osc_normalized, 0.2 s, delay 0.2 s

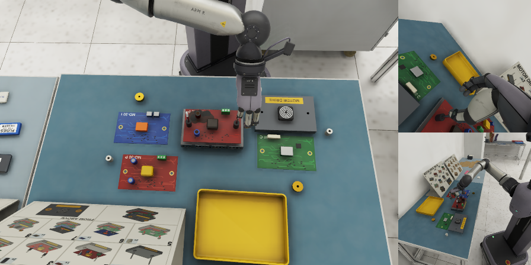R 503 -252 152, 0 0 -100, 86 -51 0, 37, tips 12 14 105, 20 64 105, 5 64 105, -8 34 55. Base. Camera 717 -472 775, -34 13 -93, 47 88 -5

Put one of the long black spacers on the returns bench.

[-0.004, -0.004, -0.006, 0.000, 0.000, 0.000, 0.07, 0.000, 0.000, 0.000, 0.000, 0.000, 0.000, 0.000, 0.000, 0.000, 0.000, 0.000, 0.000, 0.000, 0.000, 0.000]
